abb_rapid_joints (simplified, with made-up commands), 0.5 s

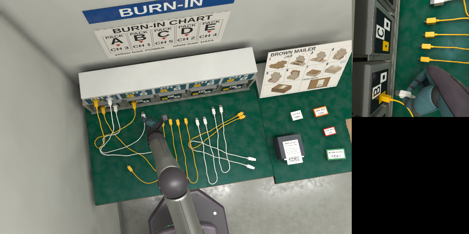R joints -8 54 3 95 17 -1 115, 662 132 86, 67 59 -46, -4 -58 -81, 2, tips 15 34 124, 16 57 125, 7 45 63, -11 43 56, -22 42 50. Torso joints 696. Base. Camera 363 34 1581, 18 -4 -98, -17 -99 0
MoveAbsJ [-8.2,53.8,2.8,95.2,16.6,-0.7,114.7], v10, fine, tool0;
g_MoveTo 2.4;
Set_thumb [14.8,33.7,123.9];
Set_index [15.9,57.4,125.3];
Set_middle [6.6,44.9,62.8];
Set_ring [-10.6,42.6,55.8];
Set_little [-22.0,41.9,50.5];
Set_torso [696.1];
Set_base [0.0,0.0,0.0];

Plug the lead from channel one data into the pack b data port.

MoveAbsJ [34.0,75.6,45.5,88.9,1.2,2.9,99.8], v400, fine, tool0;
g_MoveTo 0.0;
Set_thumb [16.2,47.7,119.5];
Set_index [18.0,43.4,120.1];
Set_middle [6.6,44.9,63.3];
Set_ring [-10.3,42.5,55.9];
Set_little [-21.6,41.8,51.0];
Set_base [0.1,0.0,0.0];
